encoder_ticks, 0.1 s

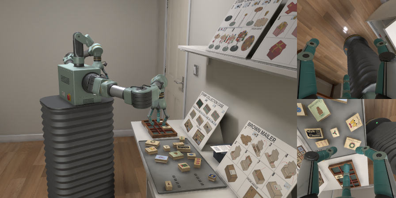R joints 76 86 -70 128 -126 116 72, 323 -420 983, 0 0 -100, -35 93 0, 55, tips 0 -36 147, 30 17 146, -31 17 146. L joints 110 73 -78 133 -115 138 -27, 303 329 1114, 0 0 -100, 76 -65 0, 142, tips 0 82 147, 71 -41 147, -71 -41 147. Torso joints 375. Base. Camera -599 -1587 1507, 57 78 -25, 81 -58 2
2911,3030,1247,3504,609,3372,2867,55,0,-36,147,30,17,146,-31,17,146,3303,2874,1161,3561,734,3614,1738,142,0,82,147,71,-41,147,-71,-41,147,375,0,0,2048

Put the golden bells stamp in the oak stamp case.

2910,3037,1246,3507,611,3368,2865,60,0,-40,147,34,20,146,-34,20,146,3303,2874,1161,3561,735,3614,1739,142,0,82,147,71,-41,147,-71,-41,147,375,0,0,2048
